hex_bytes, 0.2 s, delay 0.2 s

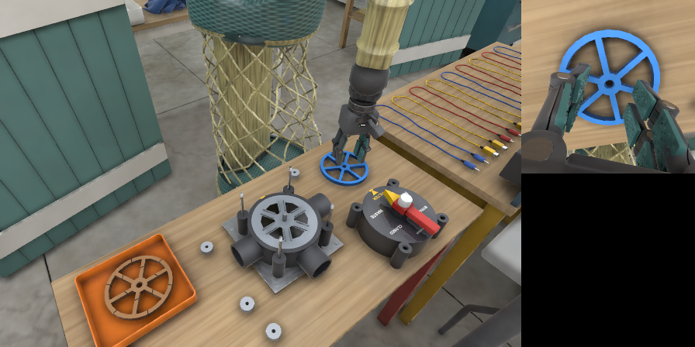R 242 586 657, -1 100 -1, -99 -1 -14, 50. Camera 645, 0 71 70, 100 0 0

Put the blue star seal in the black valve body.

8008008008008008008D0
